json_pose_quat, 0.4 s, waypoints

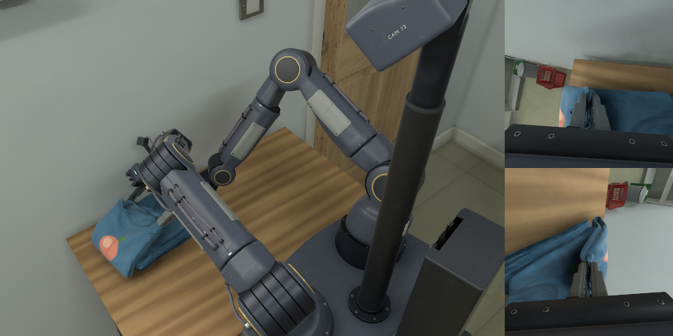R 531 120 131, 39 67 -64, 0 69 72, 6. L 677 126 126, 37 59 -72, 0 -78 -63, 8. Base. Camera -217 541 1105, 50 -52 -69, -73 -68 -2
{"right": {"position": [0.531, 0.120, 0.131], "rotation": [0.181, 0.077, 0.902, 0.385], "gripper": 0.006}, "left": {"position": [0.677, 0.126, 0.126], "rotation": [0.328, -0.925, 0.063, -0.180], "gripper": 0.008}, "base": [0.000, 0.000, 0.000]}

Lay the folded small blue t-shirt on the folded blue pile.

{"right": {"position": [0.530, 0.106, 0.116], "rotation": [0.180, 0.077, 0.901, 0.387], "gripper": 0.005}, "left": {"position": [0.676, 0.112, 0.111], "rotation": [0.355, -0.915, 0.069, -0.178], "gripper": 0.007}}
